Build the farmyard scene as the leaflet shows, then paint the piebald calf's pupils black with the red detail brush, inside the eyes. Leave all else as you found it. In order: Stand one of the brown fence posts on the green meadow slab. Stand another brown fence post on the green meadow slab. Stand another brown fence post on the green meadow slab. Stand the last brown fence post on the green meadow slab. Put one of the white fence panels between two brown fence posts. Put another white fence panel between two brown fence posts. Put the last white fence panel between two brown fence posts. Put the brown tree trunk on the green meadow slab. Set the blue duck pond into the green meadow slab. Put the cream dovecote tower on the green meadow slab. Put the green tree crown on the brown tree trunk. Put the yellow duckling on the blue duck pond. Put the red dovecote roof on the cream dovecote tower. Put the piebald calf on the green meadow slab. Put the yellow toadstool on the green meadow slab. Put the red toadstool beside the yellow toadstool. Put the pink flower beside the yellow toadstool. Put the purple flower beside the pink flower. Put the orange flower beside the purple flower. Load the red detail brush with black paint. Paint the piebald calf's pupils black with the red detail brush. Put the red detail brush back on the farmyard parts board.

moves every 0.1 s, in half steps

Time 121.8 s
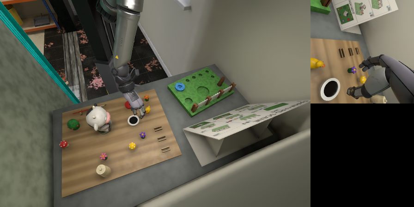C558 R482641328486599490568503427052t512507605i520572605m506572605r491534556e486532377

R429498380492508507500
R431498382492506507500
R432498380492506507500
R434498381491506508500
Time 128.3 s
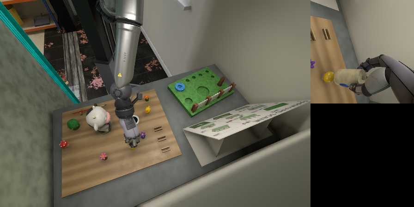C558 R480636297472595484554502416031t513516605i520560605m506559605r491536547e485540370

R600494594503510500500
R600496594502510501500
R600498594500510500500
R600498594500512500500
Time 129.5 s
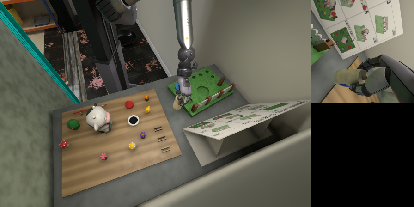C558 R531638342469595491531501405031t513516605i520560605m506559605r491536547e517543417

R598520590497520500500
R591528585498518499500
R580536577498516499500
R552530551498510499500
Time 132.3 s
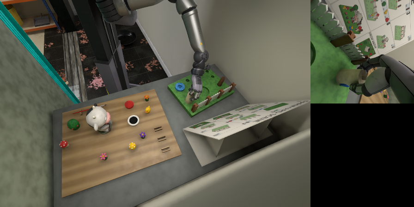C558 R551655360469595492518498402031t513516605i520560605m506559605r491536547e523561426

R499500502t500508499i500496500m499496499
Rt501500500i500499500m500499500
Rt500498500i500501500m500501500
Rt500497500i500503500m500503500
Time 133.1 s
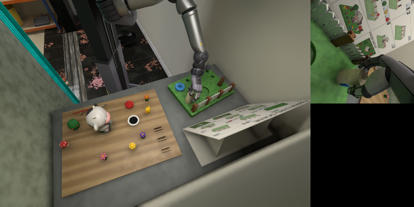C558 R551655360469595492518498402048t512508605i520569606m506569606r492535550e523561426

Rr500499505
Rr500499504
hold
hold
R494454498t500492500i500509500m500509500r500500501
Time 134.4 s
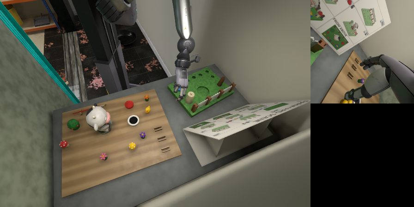C558 R526631347475597494512497401068t512499605i520579606m506579606r492533555e513537423

R387448448499508494500
R383456450499508494500
R379466452500508493500
R375476457500506493500
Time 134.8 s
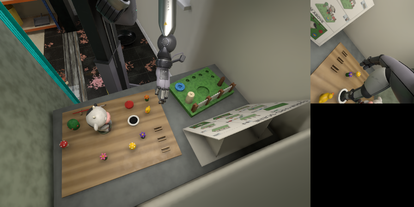C558 R506623338478598496507497400068t512499605i520579606m506579606r492533555e506528416

R373486460499506492500
R372494465498508493500
R371496469499508494500e463486435
R369498475499508494500e456486432
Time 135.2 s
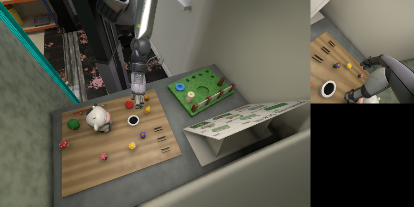C558 R483621331483598496503496400068t512499605i520579606m506579606r492533555e498524405

R367498478500508493500e446486428
R366498483500508493500
R365498484500508493500
R365498487500508493500
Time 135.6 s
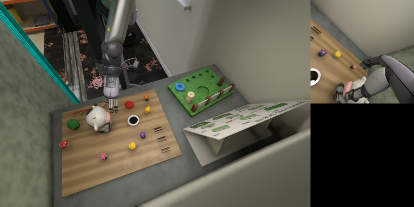C558 R460621327487599497498497400068t512499605i520579606m506579606r492533555e487521393

R366500490499508494500e407492441
R366500490501508496500e420504443
R367504491501508496500e442522440
R370516491502508494500e463546425
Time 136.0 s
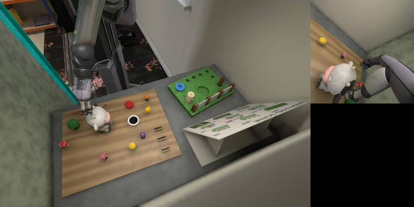C558 R436621325491600498494497400068t512499605i520579606m506579606r492533555e472520382

R374532491500508493500e473570413
R383552493500508493500e464584408
R394570496500508493500e455598409
R404588498500508493500e444602418
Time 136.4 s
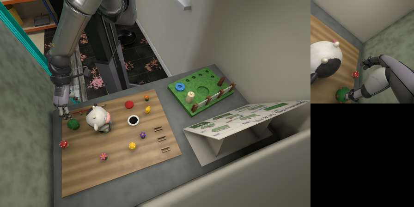C558 R418628323495600499490499401068t512499605i520579606m506579606r492533555e466534367

R414600501501508496500
R429608502501506496500
R443606503501506496500
R465576504
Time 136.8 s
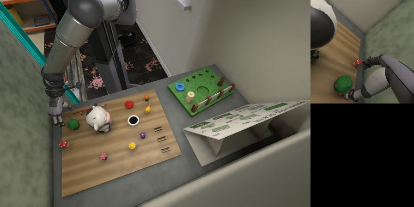C558 R403646323499600500485500401068t512499605i520579606m506579606r492533555e454551357

R486538502
R499510502
hold
hold
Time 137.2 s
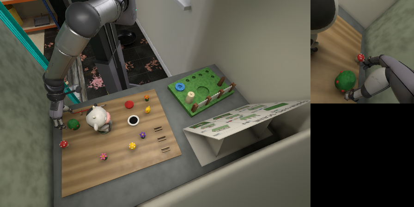C558 R400653323500600500484500401068t512499605i520579606m506579606r492533555e451555355

hold
hold
hold
R503498502
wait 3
R504522501
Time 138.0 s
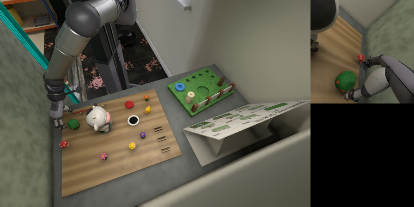C558 R400653323500600500484500401068t512499605i520579606m506579606r492533555e451555355

R504544501
R504560501
R502560501499500502500
R502550501
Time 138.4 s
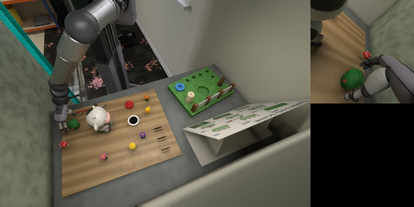C558 R401662323500600500484500401068t512499605i520579606m506579606r492533555e448561354

R502534504
R503518502
hold
hold
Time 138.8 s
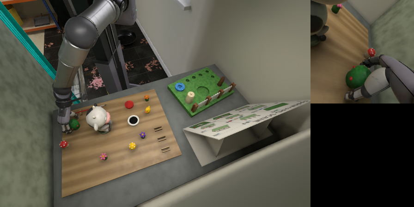C558 R401667323500600500484500401068t512499605i520579606m506579606r492533555e446564354

Rt500503500i500498500m500496500
Ri500497500
Rt500503500m500495500
Rt500503500i500497500m500495500
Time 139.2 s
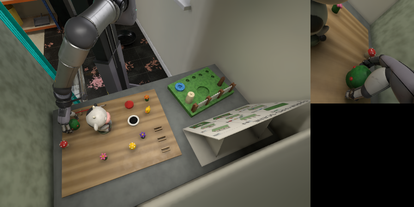C558 R401667323500600500484500401061t513502605i520576606m506575606r492533555e446564354

Rt500503500i500497500m500495500
Rt500503500i500497500m500495500
Rt500503500i500497500m500495500
Rt500503500i500497500m500495500
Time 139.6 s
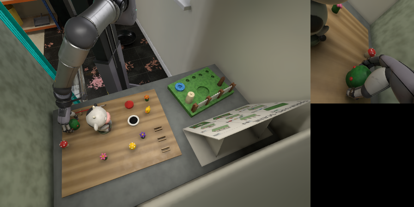C558 R401667323500600500484500401054t513505605i520573606m505569606r492533555e446564354

Rt500503500i500497500m500499500
Rt500503500i500496500
Rt500503500i500496500
Rt500498500i500496500
Ri500495500
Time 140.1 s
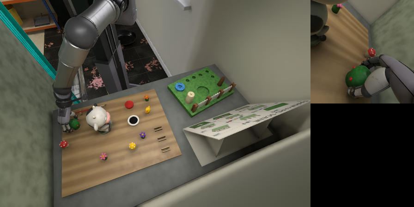C558 R401667323500600500484500401048t513507605i520567606m505569606r492533555e446564354

Ri500494500
Rt500503499i499499499m500498499
Rt501509500i499497499m500495499r500501498
Rt501515499i499495499m500493499r500500497
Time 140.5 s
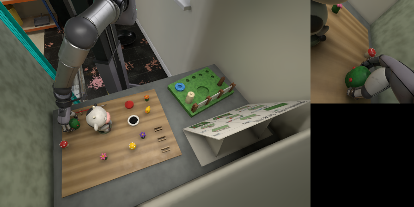C558 R401667323500600500484500401047t512506604i520565605m505567605r492533555e446564354

Rt501514499i499493499m500494499
R502496501t500514499i499491499m500492499r500500498
R502490501t500514499i499490499m500491498r500500498
R502478501r500500498
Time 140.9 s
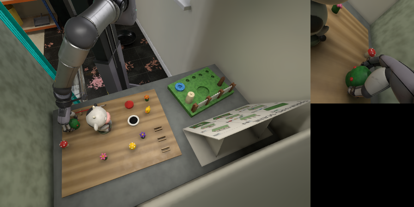C558 R401667323500600500484500401043t513509605i520564605m506566605r492534552e446564354

R500454503r500500498
R500438503
R500448503t500515498r500501498
hold
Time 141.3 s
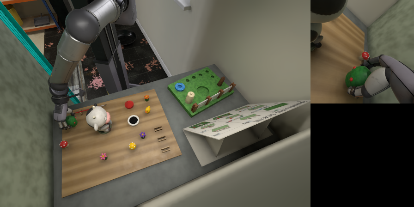C558 R401658323500600500484500401043t512509605i520564606m506565605r492534550e450559354

R502490501
Rm499492498r500501498
hold
hold
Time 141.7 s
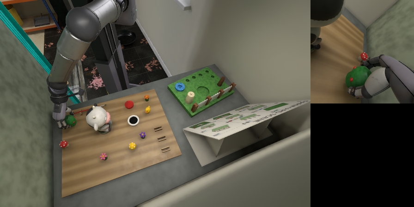C558 R401657323500600500484500401043t512509604i520564606m505565605r492535548e450558355

R517454500500496500500
R534412495500490500500
R554382491500482500500
R569380491501478498500
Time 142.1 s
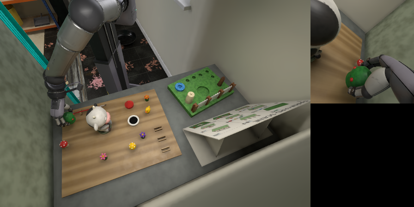C558 R405646322500600500489500401043t512509604i520563606m505565605r492536547e456550357

R577382490501476498500
R582386491501474498500
R592394491501472498500
R603408492501472498500e564438562
